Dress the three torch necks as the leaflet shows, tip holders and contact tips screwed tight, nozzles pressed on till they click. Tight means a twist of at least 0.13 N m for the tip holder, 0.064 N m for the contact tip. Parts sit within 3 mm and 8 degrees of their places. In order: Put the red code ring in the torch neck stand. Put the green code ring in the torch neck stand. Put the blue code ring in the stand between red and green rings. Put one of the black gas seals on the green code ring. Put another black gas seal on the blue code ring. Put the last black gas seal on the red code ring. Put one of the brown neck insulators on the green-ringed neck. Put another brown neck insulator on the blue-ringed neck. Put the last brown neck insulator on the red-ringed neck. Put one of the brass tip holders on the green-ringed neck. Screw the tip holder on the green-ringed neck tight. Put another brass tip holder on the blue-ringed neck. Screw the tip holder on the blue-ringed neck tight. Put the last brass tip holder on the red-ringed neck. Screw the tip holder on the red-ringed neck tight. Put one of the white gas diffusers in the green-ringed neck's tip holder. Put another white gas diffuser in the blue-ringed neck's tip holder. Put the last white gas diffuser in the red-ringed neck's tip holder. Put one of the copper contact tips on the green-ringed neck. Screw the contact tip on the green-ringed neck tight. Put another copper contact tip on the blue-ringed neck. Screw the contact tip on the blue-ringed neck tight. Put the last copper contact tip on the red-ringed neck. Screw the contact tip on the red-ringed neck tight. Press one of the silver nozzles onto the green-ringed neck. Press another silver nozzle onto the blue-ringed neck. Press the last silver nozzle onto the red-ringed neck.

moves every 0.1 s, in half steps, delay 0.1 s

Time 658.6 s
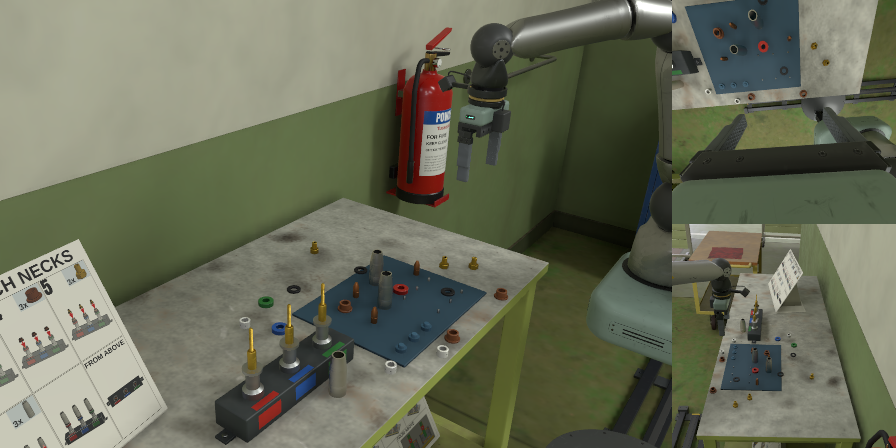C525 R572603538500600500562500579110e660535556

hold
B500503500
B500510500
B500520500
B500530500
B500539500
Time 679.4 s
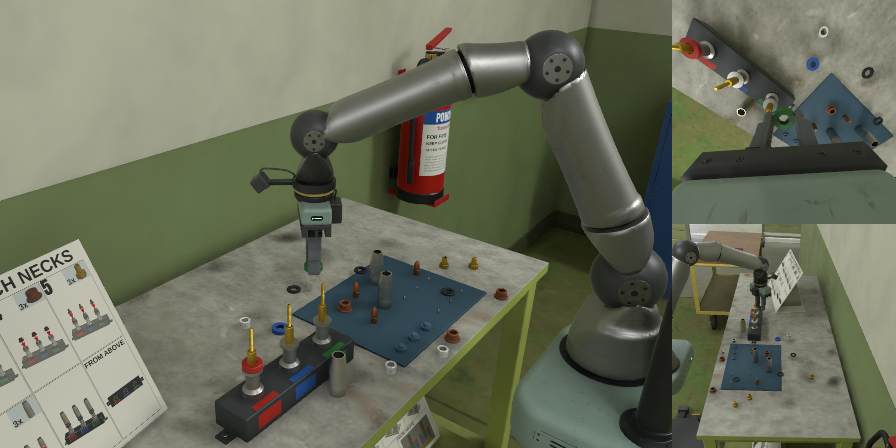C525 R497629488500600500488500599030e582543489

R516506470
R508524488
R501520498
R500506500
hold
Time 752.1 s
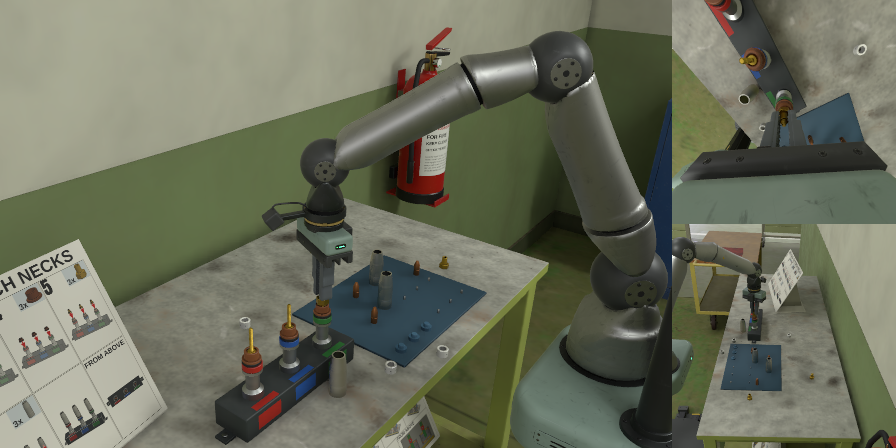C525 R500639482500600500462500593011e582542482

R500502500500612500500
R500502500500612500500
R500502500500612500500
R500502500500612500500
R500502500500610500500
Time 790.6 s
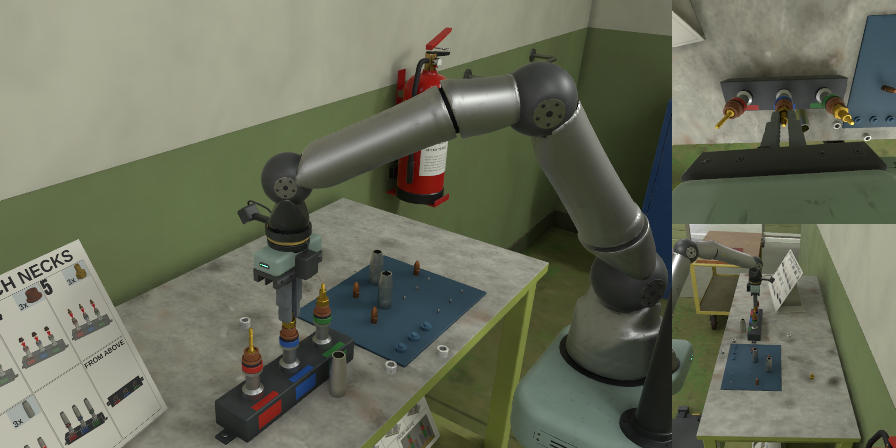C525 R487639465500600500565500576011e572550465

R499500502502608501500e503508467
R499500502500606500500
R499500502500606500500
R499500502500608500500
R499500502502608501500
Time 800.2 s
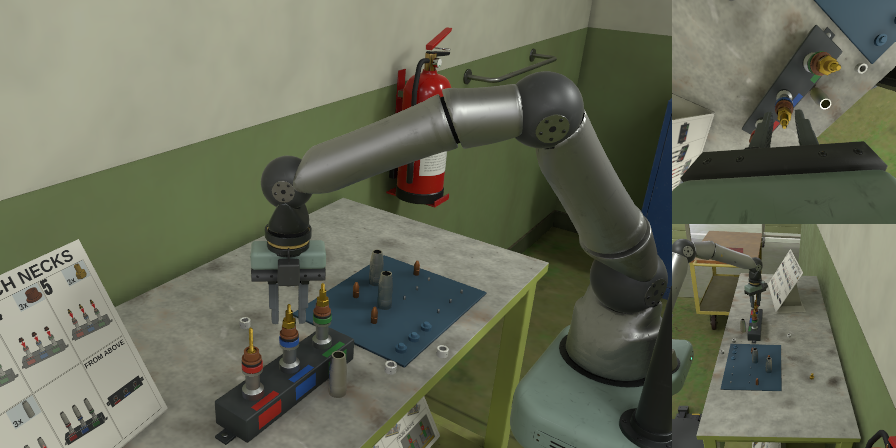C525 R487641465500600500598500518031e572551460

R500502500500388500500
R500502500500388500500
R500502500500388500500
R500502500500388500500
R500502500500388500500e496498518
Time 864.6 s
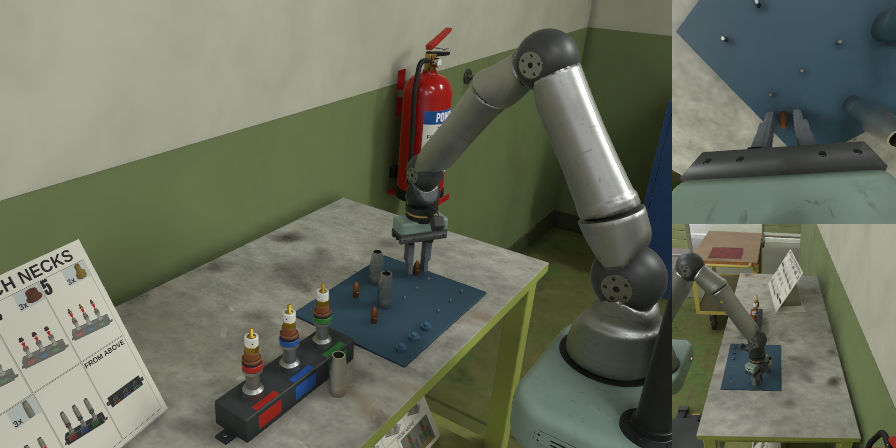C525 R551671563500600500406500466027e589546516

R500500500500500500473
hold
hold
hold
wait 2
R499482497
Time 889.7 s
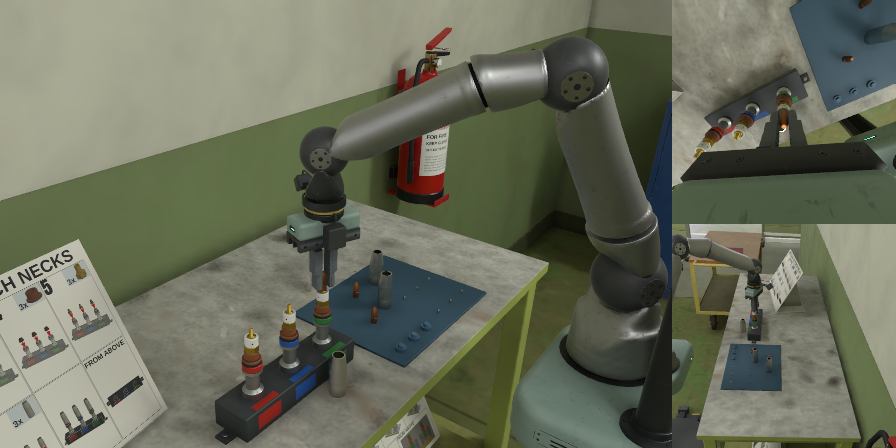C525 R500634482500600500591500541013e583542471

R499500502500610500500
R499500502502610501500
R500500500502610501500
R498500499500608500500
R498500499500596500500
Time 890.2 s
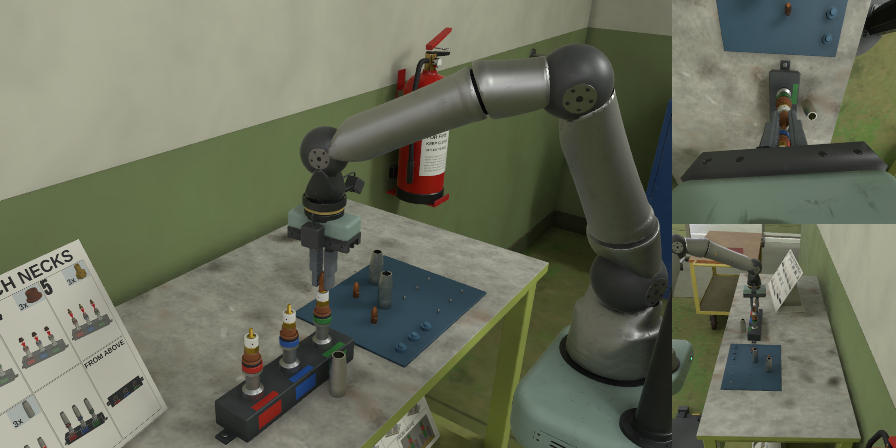C525 R500634482500600500581500441013e583544464

R498500499500578500500
R499500502502546501500
R499500502500516500500
hold
hold
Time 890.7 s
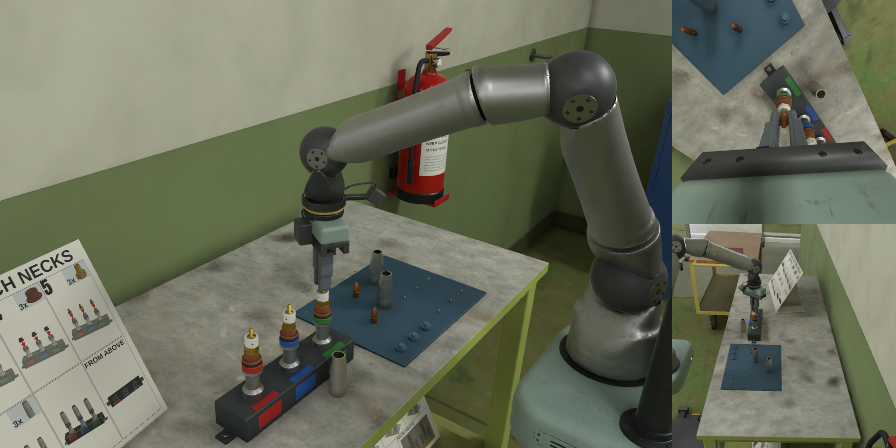C525 R500634482500600500535500406012e582545460

R500500500502500501515
hold
hold
hold
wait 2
R500500500498500499494
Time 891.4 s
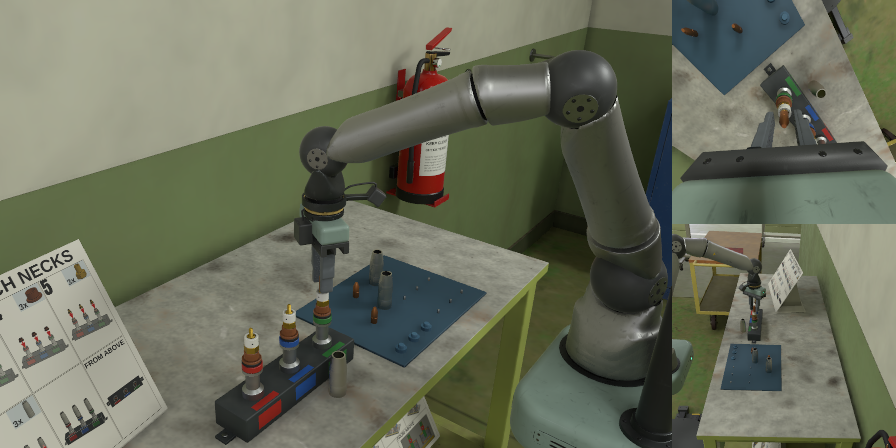C525 R500634482500600500535500406027e582545460

hold
hold
hold
R500500500500482500500
R502500501500454500500
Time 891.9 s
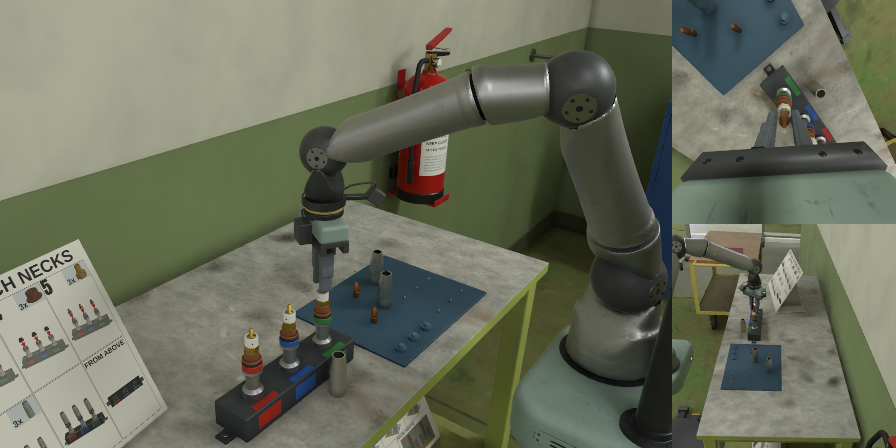C525 R500634482500600500537500407021e582545460

R502500501500430500500e503496511
R500500500500412500500
R498500499500402500500
R499500502500400500500
R500500500500400500500
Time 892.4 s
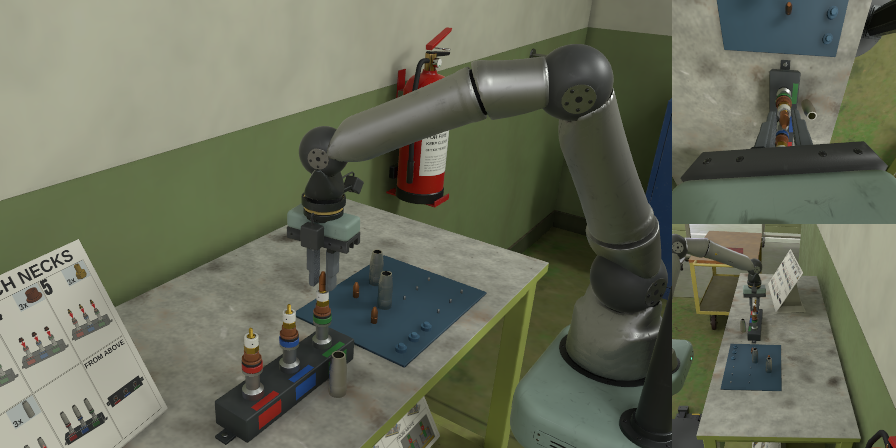C525 R500634482500600500591500459021e583544465

R500500500500398500500
R500500500500406500500
R502500501500420500500
R500500500500442500500
R500500500498468499500
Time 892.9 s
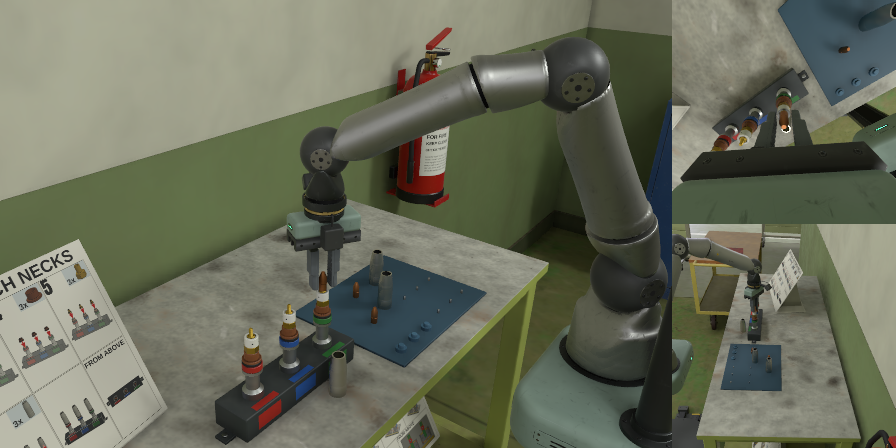C525 R500634482500600500590500543021e583542471

R500500500500488500479
R500500500500498500500
hold
hold
R500500500500516500500
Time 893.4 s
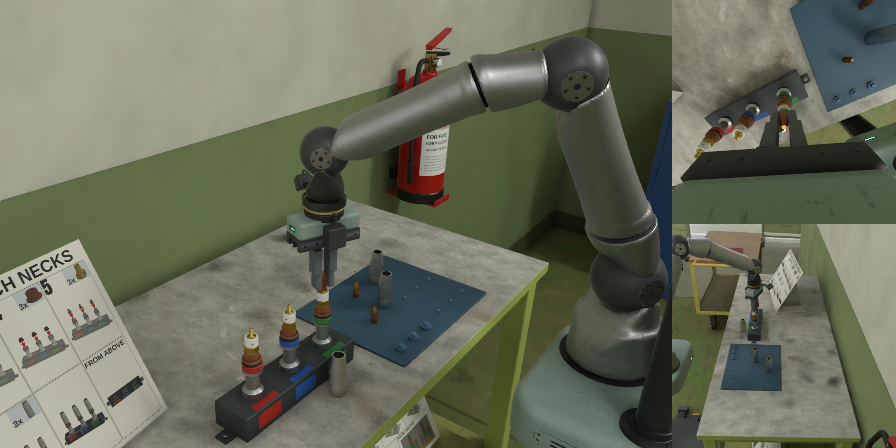C525 R500634482500600500586500551012e583542472

R500500500500546500500
R500500500500574500500e498504480
R500500500500592500500
R500500500500600500500
R500500500500604500500
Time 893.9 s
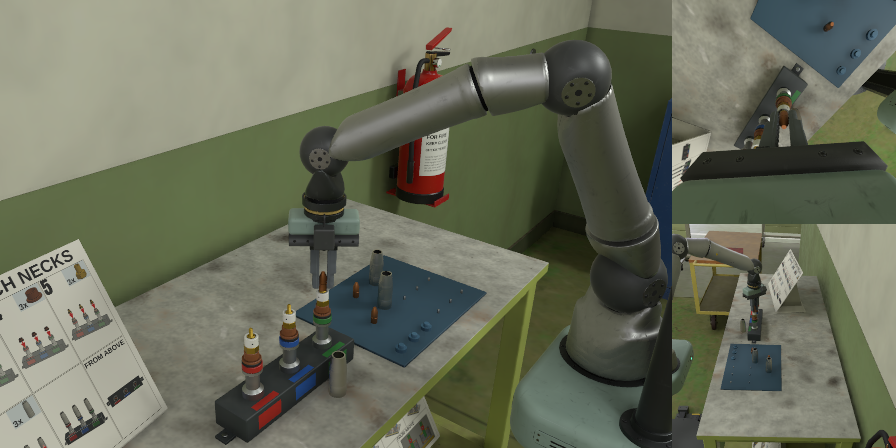C525 R500634482500600500600500493013e583543468

R500500500500604500500
R500500500500604500500
R498500499500596500500
R500500500502584501500e497508472
R500500500502558501500
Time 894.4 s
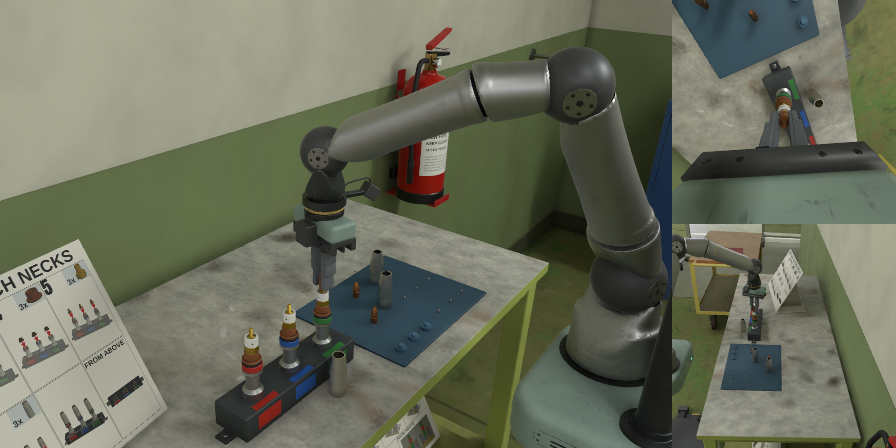C525 R500634482500600500552500415013e582544463

R500500500500526500500
hold
hold
R500500500500500500515
hold
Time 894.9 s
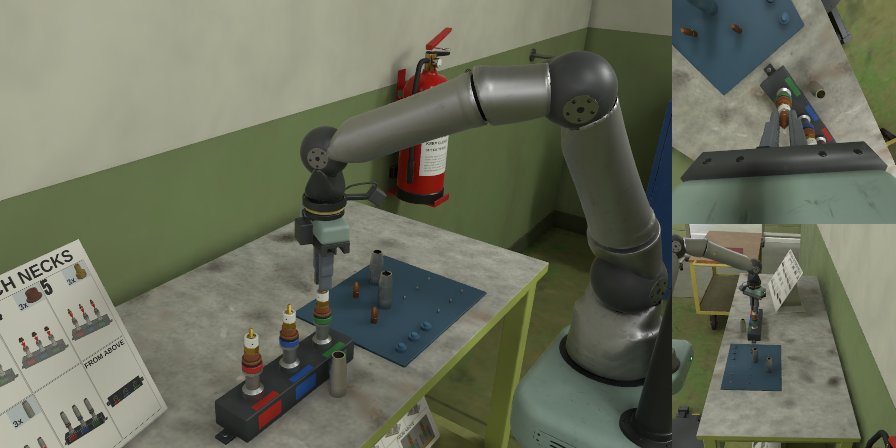C525 R500634482500600500535500406013e582545460

hold
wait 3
R499484502
R501464504500496500500
R506442515500484500500
R509434530500470500500
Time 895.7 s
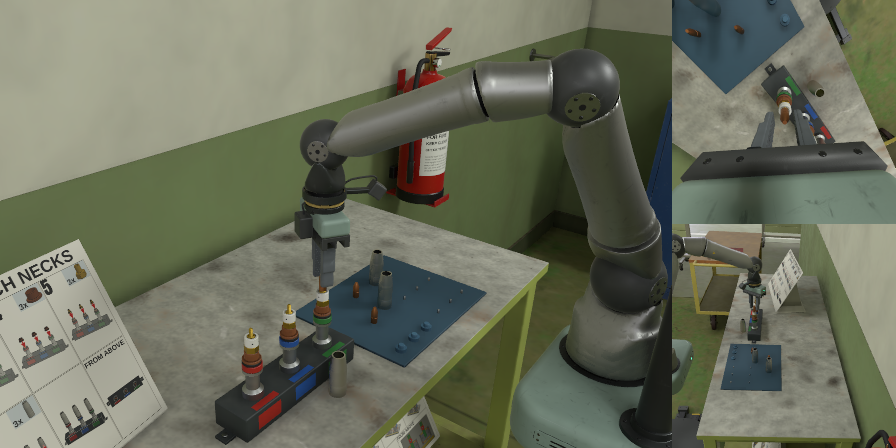C525 R500630483500600500536500407027e583544461

R516462554500448500500
R521502570500430500500
R524536580500424500500
R525554578500424500500
R523562575501424498500
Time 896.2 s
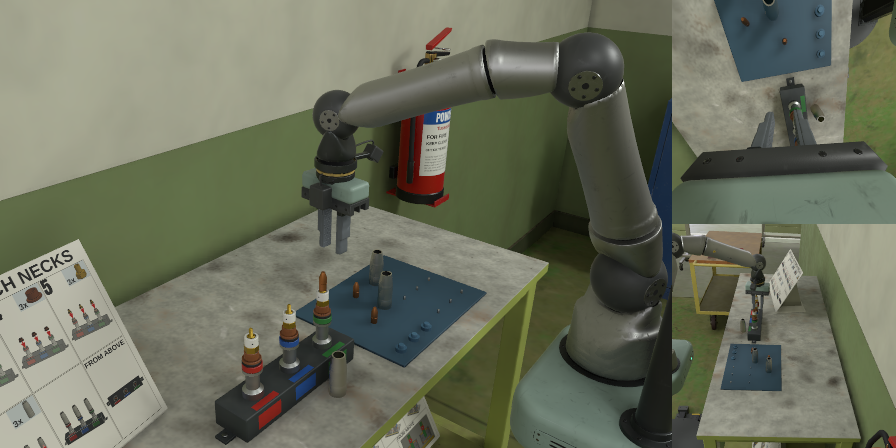C525 R505625498500600500578500438027e587540470

R522564575500424500500
R522564575500426500500
R523564577500426500500
R523564575500426500500
R523562575500426500500
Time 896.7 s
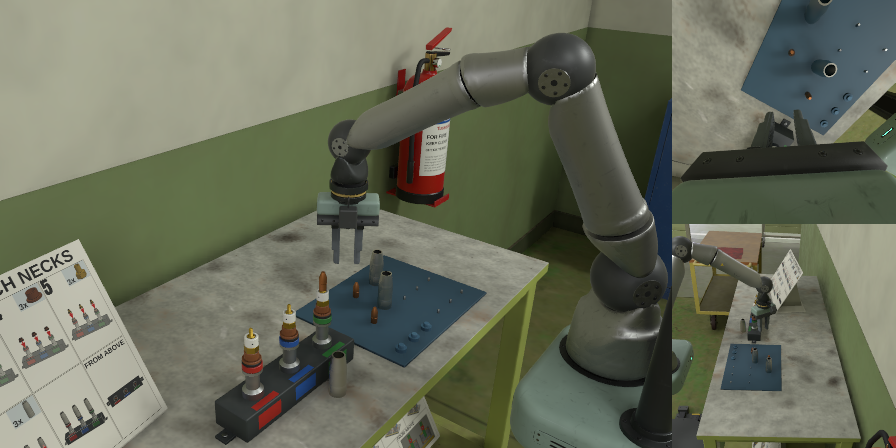C525 R511643519500600500600500505027e581543481

R522562573500426500500
R520560568500432500500e473520542
R515550545502456501500
R506538519501480503500
R503520505500492500500
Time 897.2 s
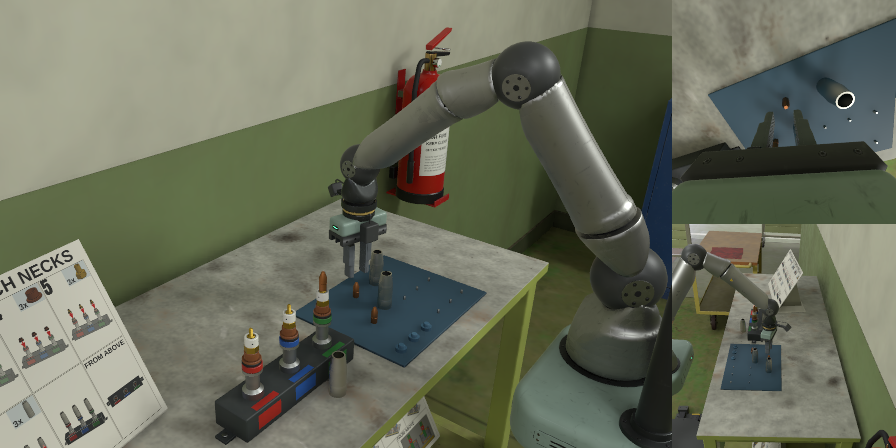C525 R517660537500600500579500562027e574548492

R500506500500498500500
R500500500
hold
hold
hold
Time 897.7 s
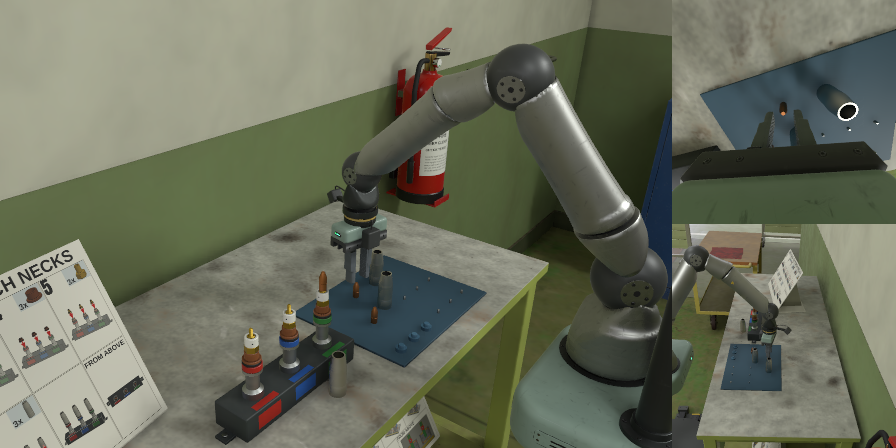C525 R517662538500600500576500565027e573548493

R498516499
R498534499
R500540500
R499534502
R500522500
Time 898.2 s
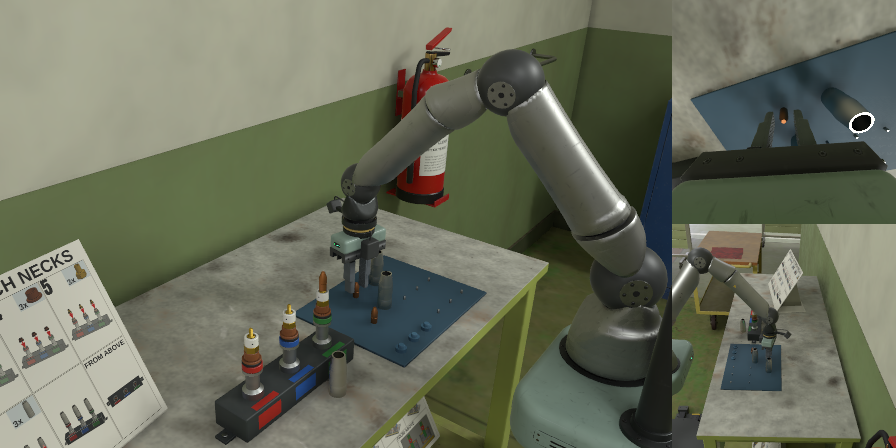C525 R517669538500600500577500564027e570551494

R498508499
hold
R500500500
R500500500500500500473
R500500500
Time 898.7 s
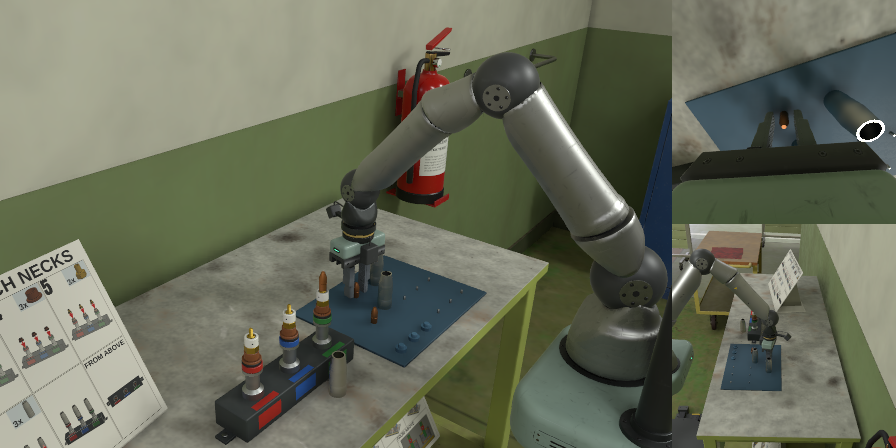C525 R517671538500600500576500564025e569552495

hold
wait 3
R500484500
R500462500
R501432498
R499410497500498500500
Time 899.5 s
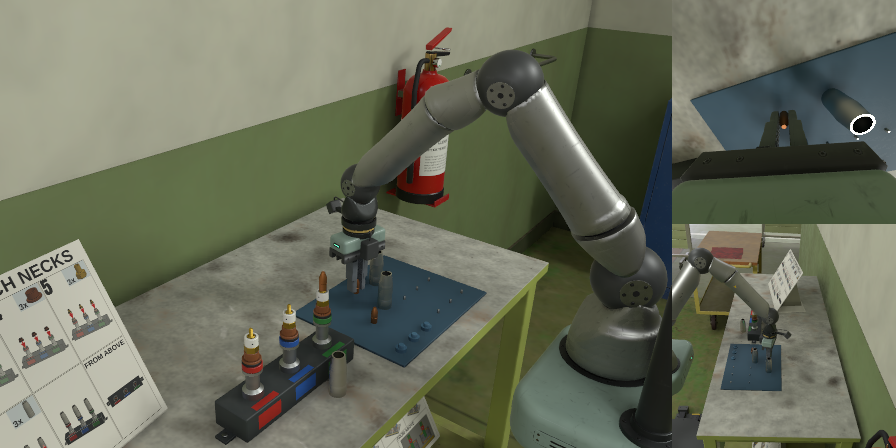C525 R517667538500600500576500564012e571550494

R497400491500490500500
R494402481501480498500
R484406465501464498500
R479416449498448499500
R473432434498434499500
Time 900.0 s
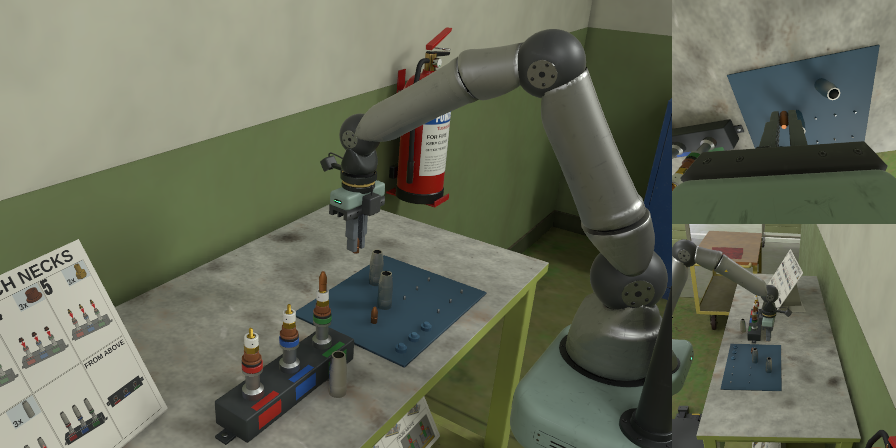C525 R515641534500600500565500576012e584542490

R467448422500422500500
R465464417500416500500
R465476415500414500500
R465482415500414500500e494502481
R466484413500414500500
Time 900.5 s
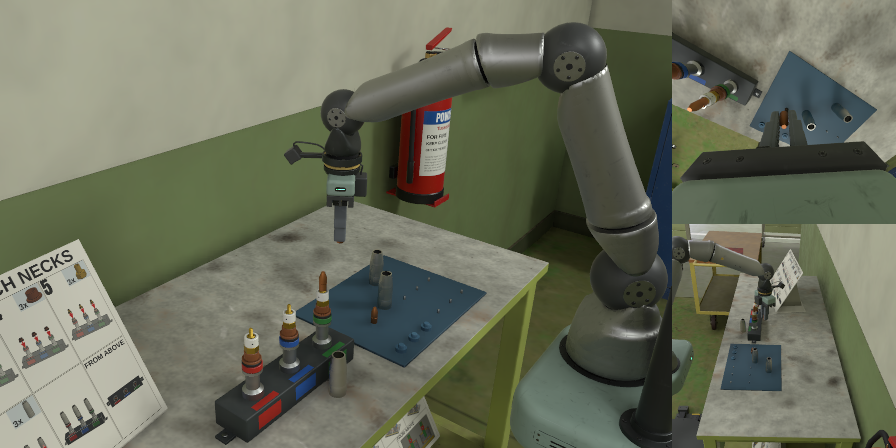C525 R506627512500600500496500600012e588540486

R466484413500414500500
R465484415500414500500
R463484414500412500500
R463484414498412499500
R465484415498414499500
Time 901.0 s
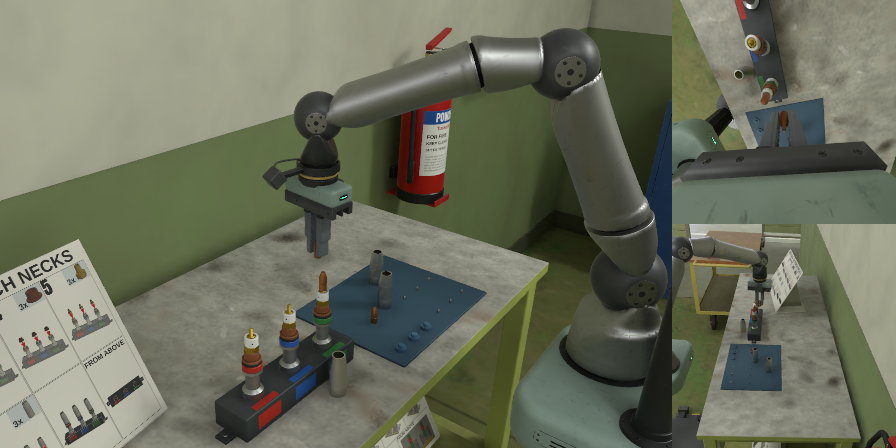C525 R496622488500600501422500563012e584541482

R466490417499416502500
R472512427499426502500
R475536441500442500500
R484544465500466500500
R494538485500486500500
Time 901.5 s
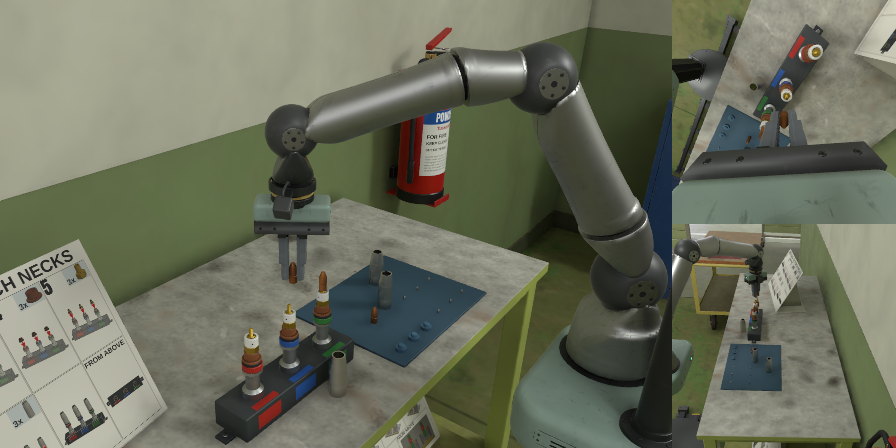C525 R488624467500600500400500495012e575546479

R501522498
hold
hold
hold
R500502500
R500506500
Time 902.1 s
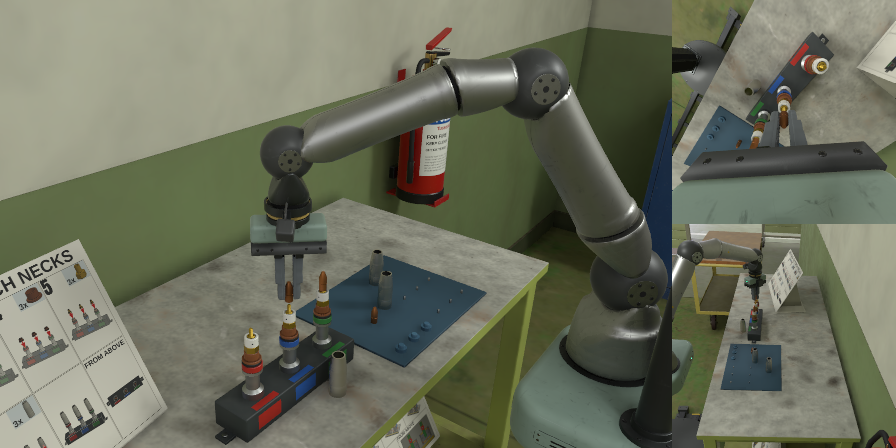C525 R487629465500600500401500489012e573547479

R500510500
R500514500
R500516500
R500514500e498500493
hold
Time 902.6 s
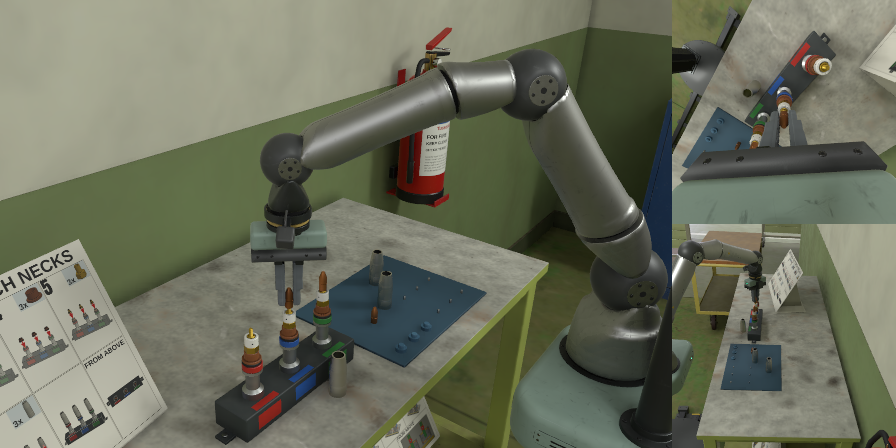C525 R487633465500600500401500489012e573548479

R500502500
hold
hold
R500502500500532500500
R500502500500566500500
R500502500500586500500
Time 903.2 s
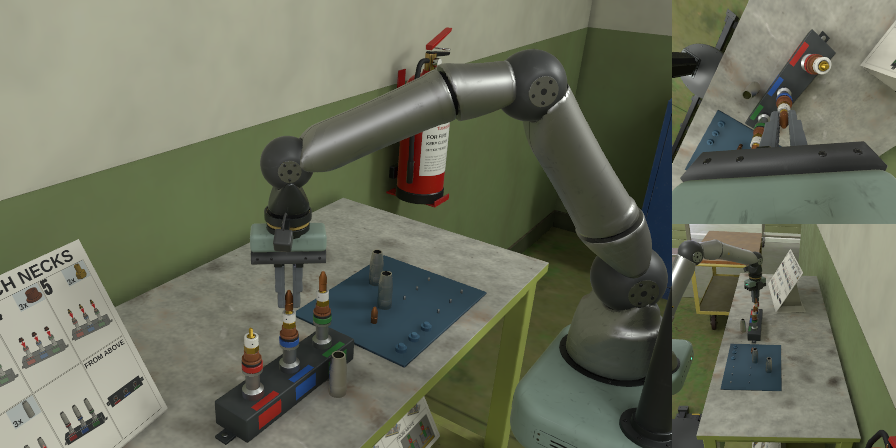C525 R487633465500600500400500499012e573548478

R498502499500600500500
R498502499500606500500
R500502500500608500500
R500502500500606500500
R500502500500606500500e503502473
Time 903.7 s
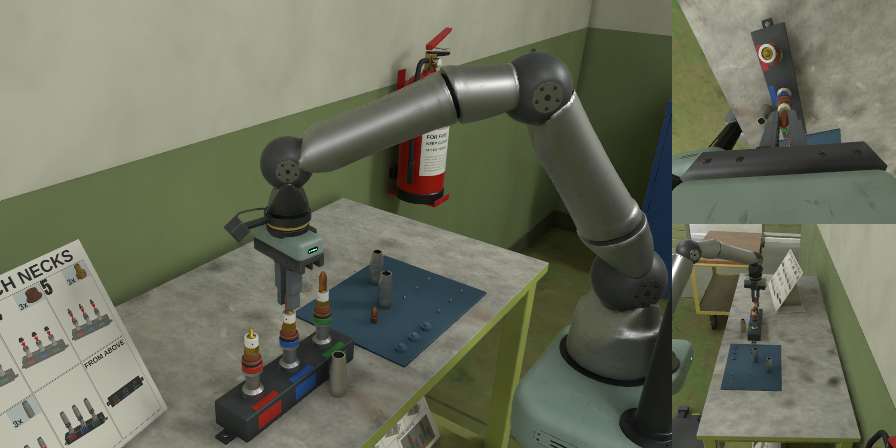C525 R487633465500600500439500580012e573548473

R500502500500606500500
R500502500500606500500
R500502500500606500500
R500502500500606500500
R500502500500606500500
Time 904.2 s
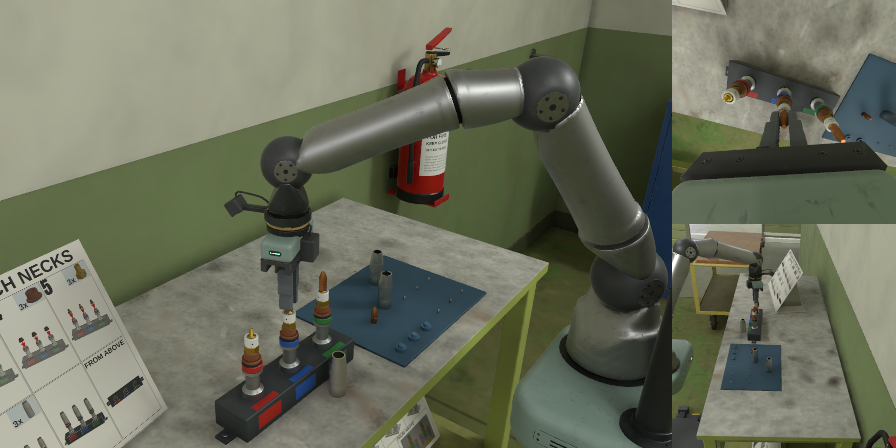C525 R487633466500600500536500593012e574548467

R500502500500606500500
R500502500500606500500e501508471
R500502500500606500500
R500502500500606500500
R500502500500606500500
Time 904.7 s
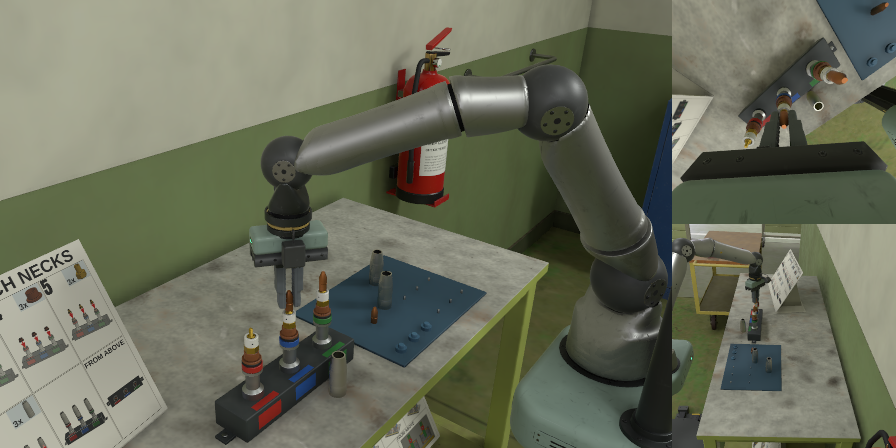C525 R487633466500600500598500518012e574550460

R500502500500606500500
R500502500500602500500
R500502500500592500500
R500502500500576500500e498510474
R500502500500544500500
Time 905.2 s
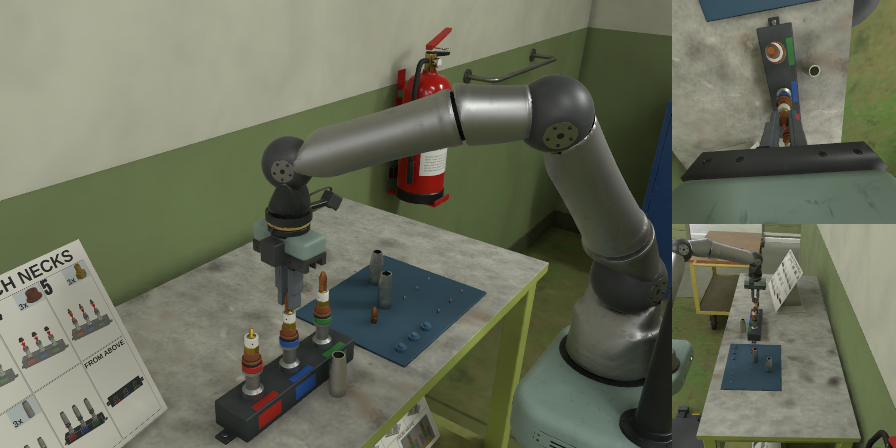C525 R487633466500600500570500428012e574552454

hold
hold
R500502500500500500510
R500502500500500500509
R500500500500494500500
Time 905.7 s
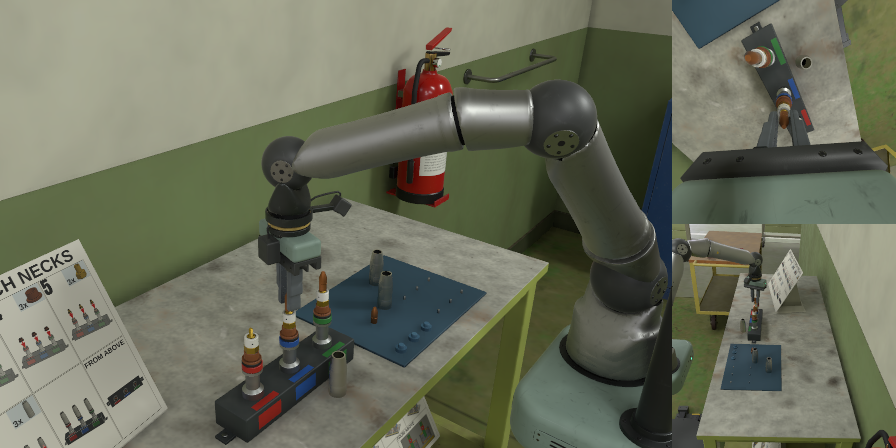C525 R487634466500600500554500416022e574553452

R500498500500468500500
R497500501500438500500
R497500501500416500500
R500500500500402500500
R500498500500396500500
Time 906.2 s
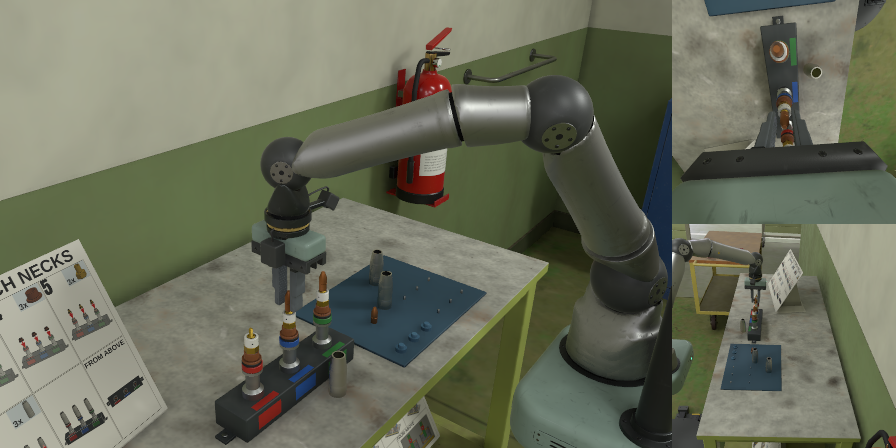C525 R487634466500600500584500446021e574552455

R500500500500396500500
R500500500500398500500
R500500500500396500500
R498500499500396500500e499496516
R500500500500396500500
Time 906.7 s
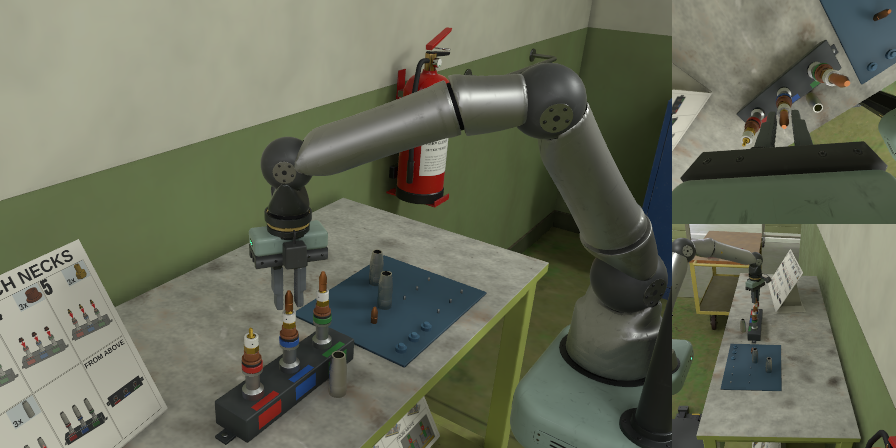C525 R487634466500600500591500542021e574549463

R501500498500396500500
R500500500500396500500
R500500500500396500500
R500500500500396500500
R500500500500396500500
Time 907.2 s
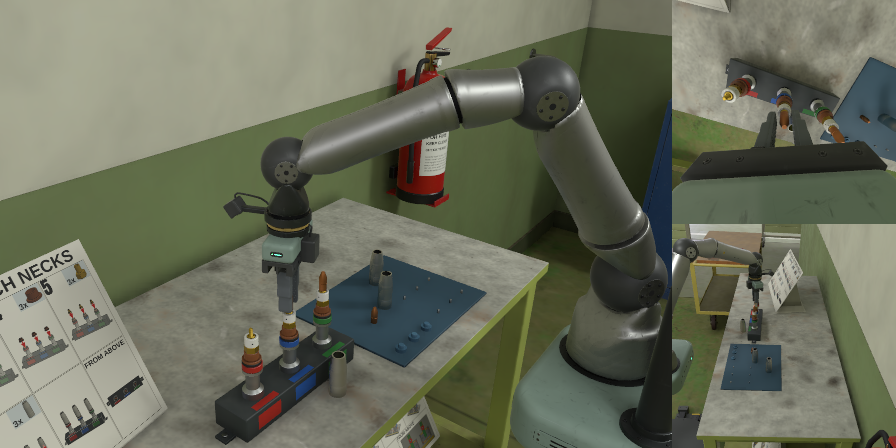C525 R487634465500600500513500599021e573548469

R500500500500396500500
R500500500500396500500e497500514
R500500500500400500500
R501500498500410500500
R499500502500426500500
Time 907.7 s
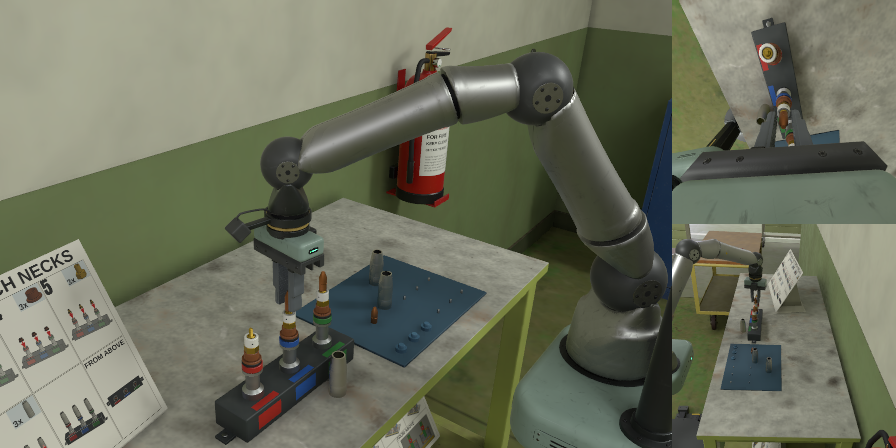C525 R487634465500600500424500565021e573548474

R500500500500454500500
R500500500500480500479
hold
hold
hold
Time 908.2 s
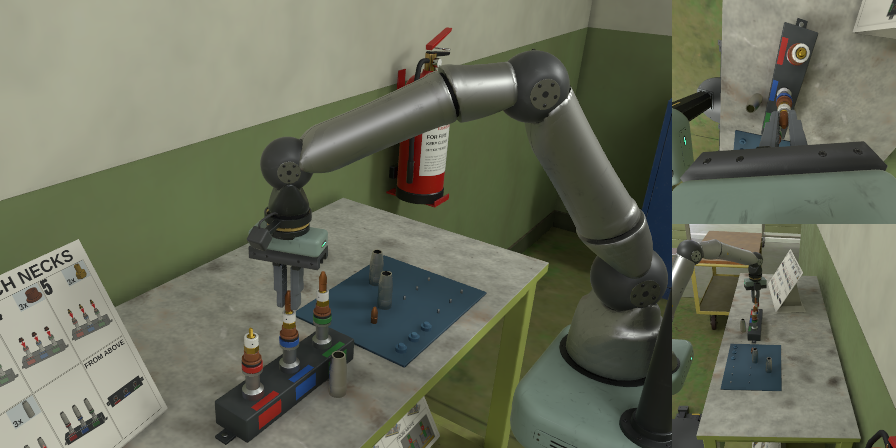C525 R487634465500600500405500531012e573548476

R499500502502506501500
R499500502502532501500
R499500502500564500500
R500500500500588500500
R500500500500602500500
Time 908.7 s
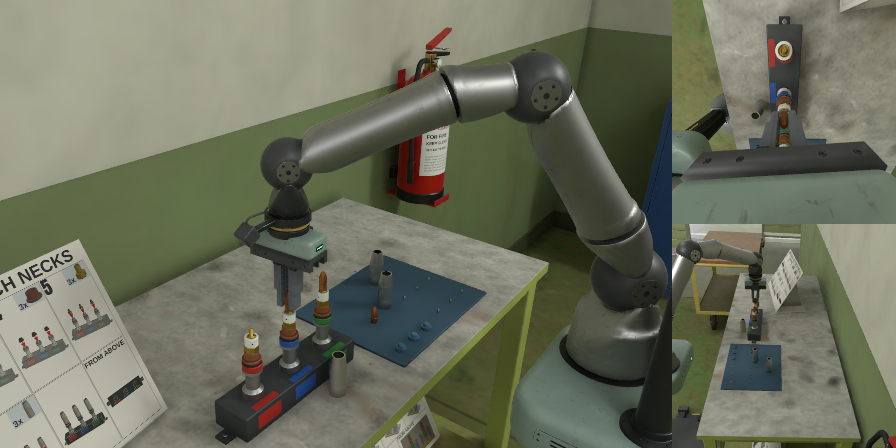C525 R487634465500600500421500561012e573548475

R500500500500606500500
R500500500500608500500
R500500500500608500500e503504472
R500500500500608500500
R500500500500608500500
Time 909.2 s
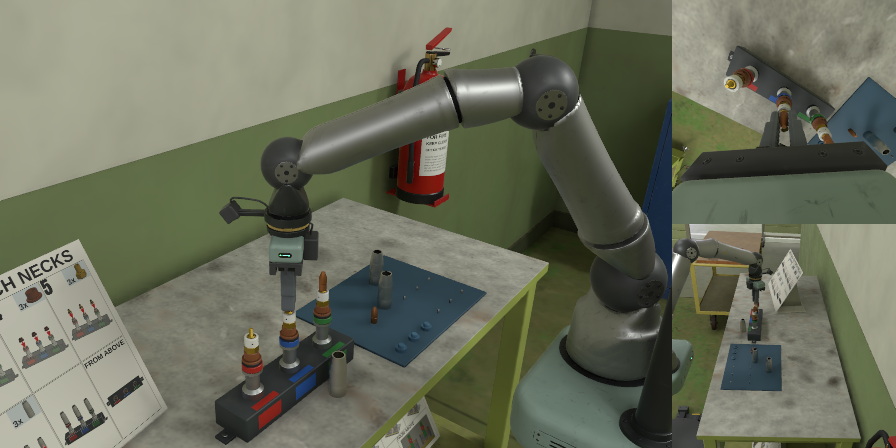C525 R487634466500600500512500599012e573548469

R500500500500606500500
R500500500500608500500
R500500500500608500500
R500500500500606500500
R500500500500606500500e499506470
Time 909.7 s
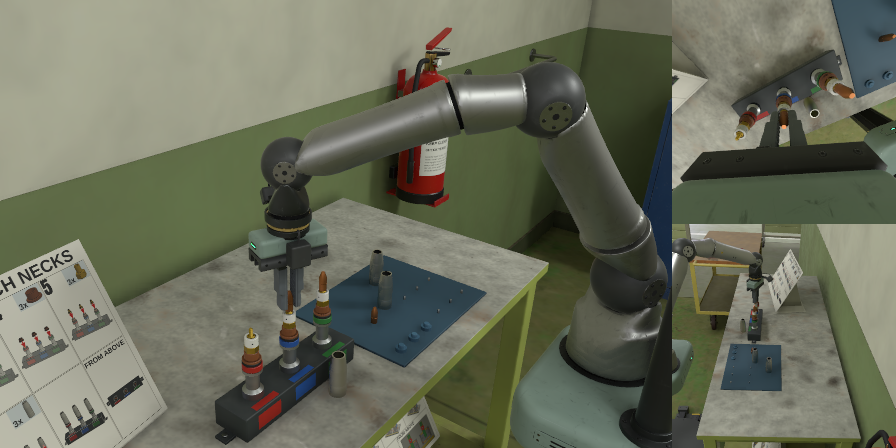C525 R487634466500600500591500540012e574549463

R500500500500608500500
R498500499500608500500
R498500499500608500500
R498500499500606500500
R498500499500594500500
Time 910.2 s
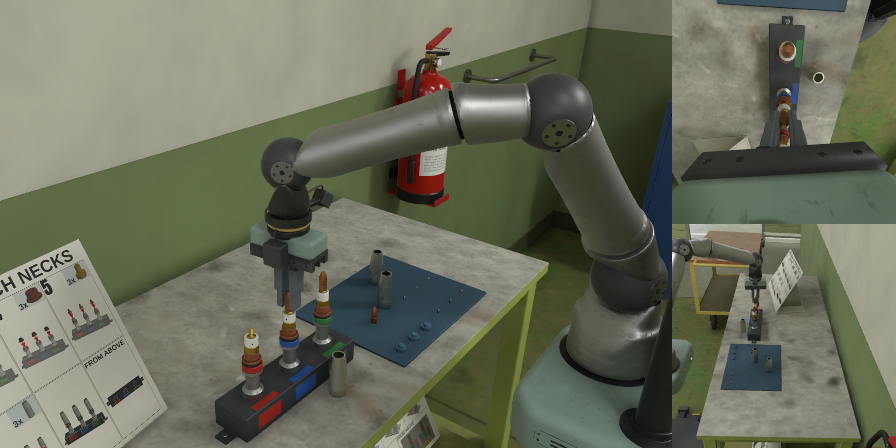C525 R487634466500600500581500441012e574551455

R498500499500574500500
R498500499500544500500
hold
hold
hold
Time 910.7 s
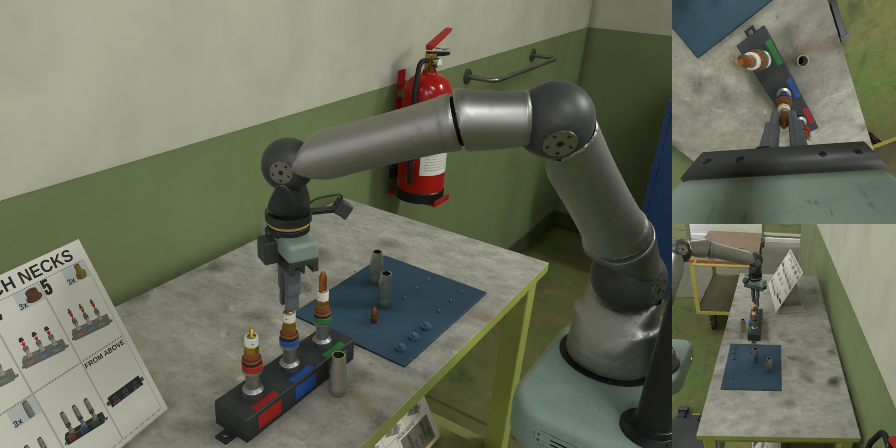C525 R487634466500600500546500411012e574553451

R498500499500498500510
R498500499500498500509
hold
hold
R500500500500482500500
R500500500500452500500e502498507
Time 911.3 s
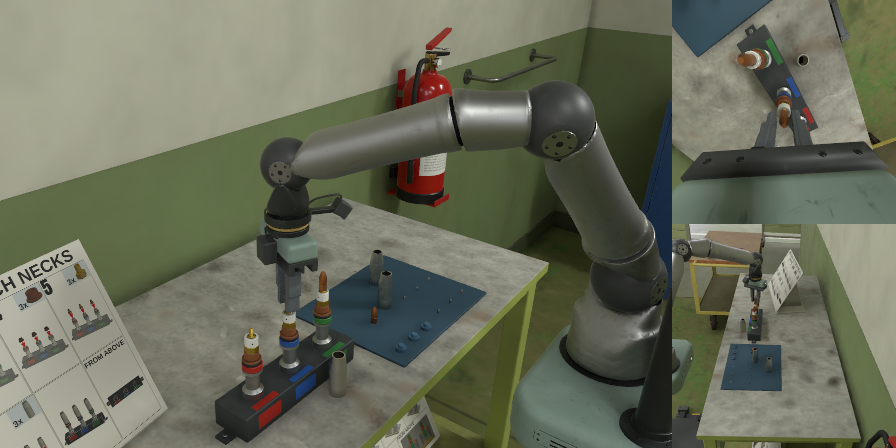C525 R487634465500600500547500412021e574553452

R500500500500424500500
R500500500500406500500
R499500502500396500500
R500500500500394500500
R500500500500394500500
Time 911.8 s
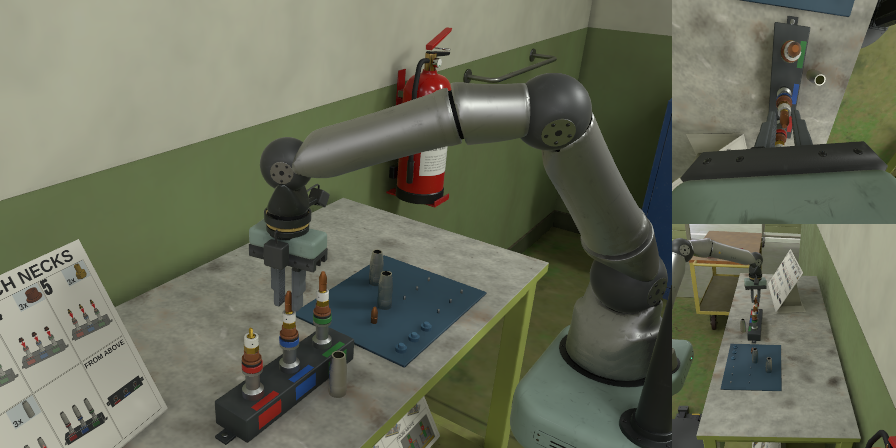C525 R487634466500600500594500466021e574551457

R500498500500394500500
R500500500500394500500
R500500500500392500500e498496518
R502500501500392500500
R501500498500394500500
